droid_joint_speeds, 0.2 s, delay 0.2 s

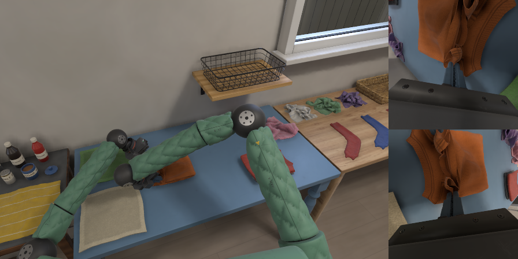R joints 127 3 -120 100 -79 99 -101, 711 64 817, 27 -64 -72, -6 -76 65, 3. L joints 84 37 -69 90 111 -77 -132, 853 59 819, -4 -64 -77, 6 76 -64, 3. Torso joints 333. Base. Camera -35 186 1714, 72 -29 -64, -38 -93 -1

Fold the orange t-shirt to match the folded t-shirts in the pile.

[-0.01, -0.05, 0.02, -0.07, 0.02, 0.02, -0.02, 0.87, 0.00, 0.03, 0.02, 0.00, 0.02, -0.03, -0.02, 0.88, 0.000, 0.000, 0.000, 0.00]
